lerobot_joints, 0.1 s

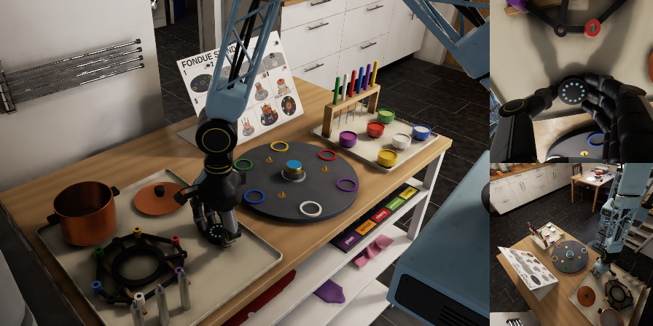R joints -6 47 10 119 -31 16 62, 598 135 28, 2 0 -100, 94 -33 2, 51, tips 0 -35 174, 30 32 177, 0 40 178, -30 32 177. Torso joints 644. Camera 71 637 727, 55 -61 -57, -74 -67 0
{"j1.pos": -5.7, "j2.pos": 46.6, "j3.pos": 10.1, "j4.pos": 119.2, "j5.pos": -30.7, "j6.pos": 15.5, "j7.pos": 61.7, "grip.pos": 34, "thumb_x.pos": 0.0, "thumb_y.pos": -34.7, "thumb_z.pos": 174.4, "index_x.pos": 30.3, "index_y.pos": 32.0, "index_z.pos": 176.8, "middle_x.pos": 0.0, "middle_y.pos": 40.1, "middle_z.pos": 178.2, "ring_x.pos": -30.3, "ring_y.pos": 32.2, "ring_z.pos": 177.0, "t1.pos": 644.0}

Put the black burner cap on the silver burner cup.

{"j1.pos": -5.6, "j2.pos": 46.6, "j3.pos": 10.3, "j4.pos": 119.2, "j5.pos": -30.9, "j6.pos": 15.6, "j7.pos": 61.4, "grip.pos": 23, "thumb_x.pos": 0.0, "thumb_y.pos": -13.2, "thumb_z.pos": 168.4, "index_x.pos": 30.3, "index_y.pos": 21.9, "index_z.pos": 174.8, "middle_x.pos": 0.0, "middle_y.pos": 21.7, "middle_z.pos": 174.8, "ring_x.pos": -30.3, "ring_y.pos": 22.2, "ring_z.pos": 175.0, "t1.pos": 644.0}
